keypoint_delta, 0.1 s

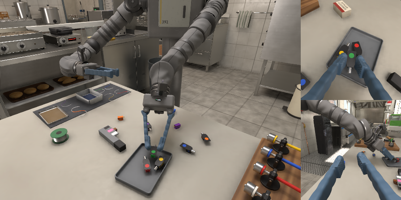R -163 258 732, 91 0 -40, -40 -17 -90, 28. L 8 374 406, -12 64 -76, -99 1 16, 18. Camera 415, 0 47 88, 100 1 0

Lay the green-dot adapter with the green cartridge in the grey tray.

R500500500 L499514501521499495485499501
